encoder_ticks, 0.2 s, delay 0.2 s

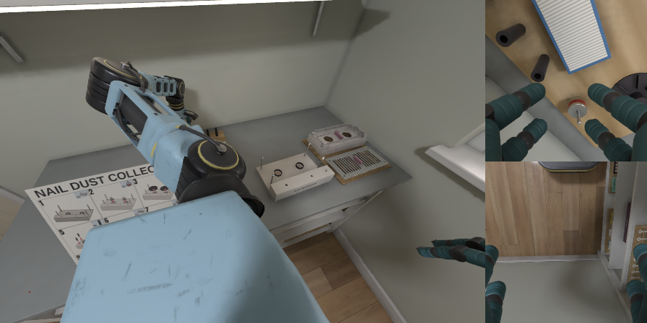R joints 108 22 -87 99 108 -96 -12, 411 -21 275, 0 0 -100, 0 100 0, 112, tips 19 -66 131, 19 66 131, -19 66 131, -19 -66 131. L joints 65 129 -106 69 109 -63 -8, -16 759 90, -13 9 -99, -57 -82 0, 35, tips 19 26 131, 19 -25 131, -19 -26 131, -19 25 131. Torso joints 703. Base. Head 72 49. Camera 75 77 581, 20 63 -75, 95 -30 0
3273,2299,1054,3173,3274,951,1914,112,19,-66,131,19,66,131,-19,66,131,-19,-66,131,2790,3512,847,2837,3290,1335,1954,35,19,26,131,19,-25,131,-19,-26,131,-19,25,131,703,0,0,2048,2871,2603

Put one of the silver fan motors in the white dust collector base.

3273,2299,1054,3172,3274,951,1913,112,19,-66,131,19,66,131,-19,66,131,-19,-66,131,2842,3530,794,2775,3273,1366,1760,36,19,26,131,19,-26,131,-19,-26,131,-19,26,131,703,0,0,2048,2870,2603
